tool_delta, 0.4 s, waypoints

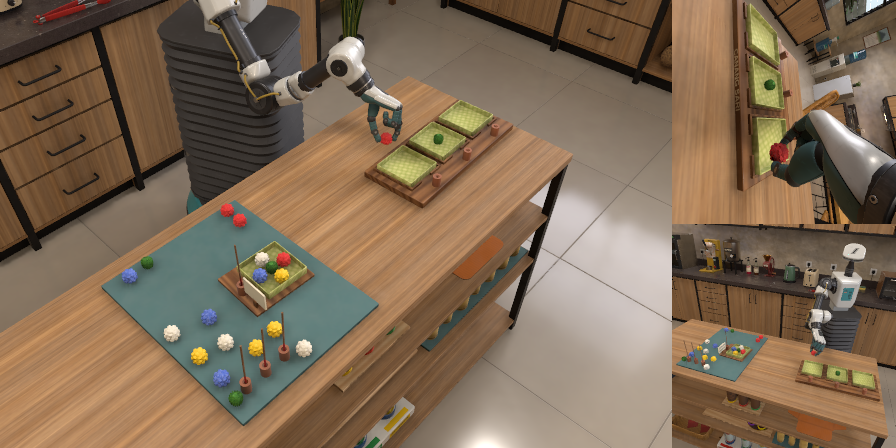R 127 994 1311, 5 91 -42, 99 0 11, 15, tips 15 25 124, 16 67 125, 7 45 65, -10 42 58, -22 41 53. Base. Camera 1095, 0 71 71, 100 0 0

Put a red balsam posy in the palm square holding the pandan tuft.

R564608481477501452485t500507499i501494498m500500500r500500500l501500501 B500500500
